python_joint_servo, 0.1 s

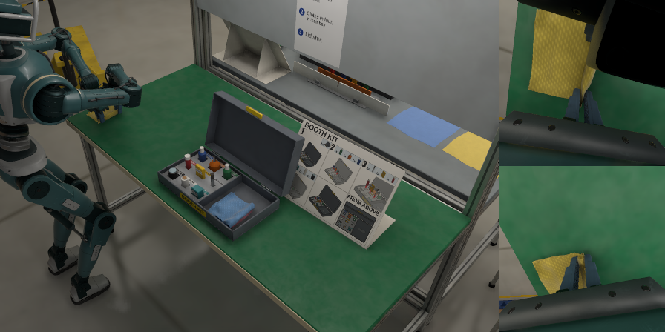R joints 72 4 -93 78 -102 79 68, 423 67 815, -6 7 -100, 12 -99 -8, 13. L joints 78 22 -108 117 -114 81 -72, 326 56 814, 8 8 -99, 14 -99 -7, 10. Torso joints 392. Base. Camera -415 -1730 2094, 52 56 -65, 74 -68 1
right.servo_j([1.255, 0.064, -1.628, 1.354, -1.783, 1.382, 1.184])
right.gripper.move(0.013)
left.servo_j([1.370, 0.385, -1.884, 2.043, -1.993, 1.411, -1.258])
left.gripper.move(0.010)
torso.move(0.392)
base.move(0.000, 0.000, 0.000)

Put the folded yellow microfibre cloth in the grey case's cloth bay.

right.servo_j([1.251, 0.049, -1.631, 1.331, -1.779, 1.385, 1.176])
right.gripper.move(0.009)
left.servo_j([1.368, 0.395, -1.890, 2.050, -1.999, 1.407, -1.259])
left.gripper.move(0.007)
